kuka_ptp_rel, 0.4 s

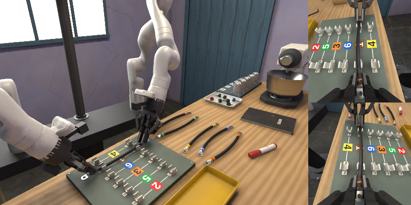R joints -10 39 -7 91 -39 57 128, 572 -193 50, 3 59 -81, 98 12 13, 11. L joints 6 35 -18 101 -34 29 93, 543 29 50, 17 -52 -84, -98 -13 -12, 12. Camera 1055 -333 469, -71 57 -41, 63 78 0

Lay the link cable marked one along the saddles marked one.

R: GRIP(25.7)
L: GRIP(25.8)
